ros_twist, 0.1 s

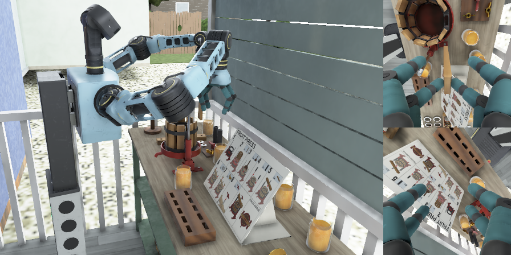R 390 -331 434, 0 0 -100, -62 79 0, 57, tips 19 -37 131, 19 37 132, -19 36 131, -19 -36 131. L 545 76 406, 0 0 -100, 99 -16 0, 57, tips 19 37 131, 19 -37 131, -19 -12 129, -19 13 130. Base. Camera -157 -1242 742, 42 84 -34, 90 -44 2

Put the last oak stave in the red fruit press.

right_twist: {linear: {x: 0.001, y: 0.008, z: 0.002}, angular: {x: 0.00, y: 0.00, z: 0.00}}
right_gripper: {position: 0.057}
right_thumb: {thumb_x: 0.000, thumb_y: 0.000, thumb_z: 0.000}
right_index: {index_x: 0.000, index_y: 0.000, index_z: 0.000}
right_middle: {middle_x: 0.000, middle_y: 0.000, middle_z: 0.000}
right_ring: {ring_x: 0.000, ring_y: 0.000, ring_z: 0.000}
left_twist: {linear: {x: 0.000, y: 0.007, z: -0.001}, angular: {x: -0.03, y: 0.00, z: 0.00}}
left_gripper: {position: 0.057}
left_thumb: {thumb_x: 0.000, thumb_y: 0.000, thumb_z: 0.000}
left_index: {index_x: 0.000, index_y: 0.000, index_z: 0.000}
left_middle: {middle_x: 0.000, middle_y: 0.000, middle_z: 0.000}
left_ring: {ring_x: 0.000, ring_y: 0.000, ring_z: 0.000}
cmd_vel: {linear: {x: 0.044, y: 0.208}, angular: {z: 0.12}}
